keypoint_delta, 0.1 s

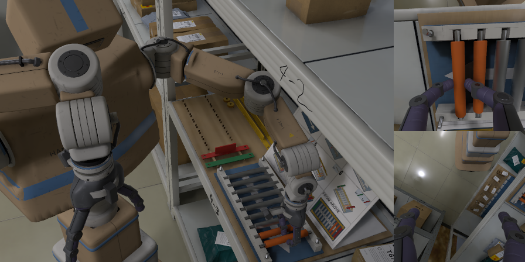R -153 593 450, 0 100 0, 67 0 74, 126, tips 0 -74 146, 0 74 147. L 258 994 730, 0 100 0, -32 0 95, 13, tips 0 15 145, 0 -15 146. Base. Camera 1046, 0 64 77, 100 0 0

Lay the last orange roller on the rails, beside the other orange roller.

R500500500 L500504499504500488495500513t500482492i500527486
